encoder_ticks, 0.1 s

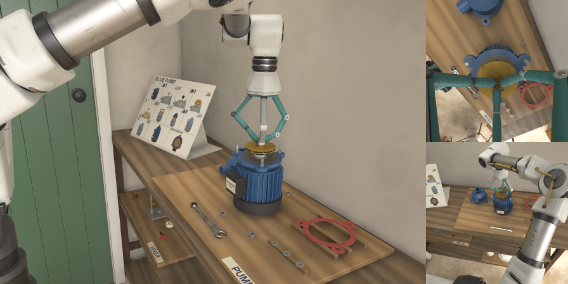R joints 126 18 -120 91 121 -73 118, 629 -50 169, 0 0 -100, 52 -85 0, 9, tips 0 -10 167, 10 6 167, -10 5 167. Torso joints 302. Camera 176 -742 460, 40 86 -31, 91 -42 1
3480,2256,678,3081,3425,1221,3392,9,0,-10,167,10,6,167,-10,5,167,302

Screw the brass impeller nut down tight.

3518,2229,622,3079,3472,1259,3728,0,0,-7,165,7,5,165,-6,3,165,301
